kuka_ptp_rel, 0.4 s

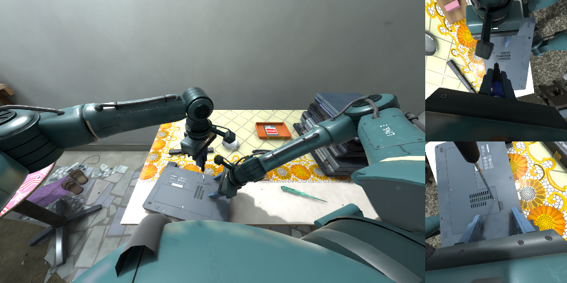R joints 81 54 -127 124 26 -31 49, 365 -130 39, 34 46 -82, 82 -57 1, 66. L joints 89 -1 -92 86 89 -88 -55, 393 -94 191, 0 1 -100, -61 79 0, 17. Torso joints 381. Base. Head -20 45. Camera 105 -28 572, 67 -24 -71, -34 -94 0

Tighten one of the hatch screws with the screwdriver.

R: PTP_REL {A1 -0.27, A2 -0.07, A3 0.08, A4 -0.19, A5 -0.23, A6 0.06, A7 0.09}
R: GRIP(65.7)
L: PTP_REL {A1 -0.56, A2 0.25, A3 0.43, A4 0.82, A5 -0.50, A6 -0.30, A7 51.02}
L: GRIP(0.0)
SET_torso({t1 1.3})
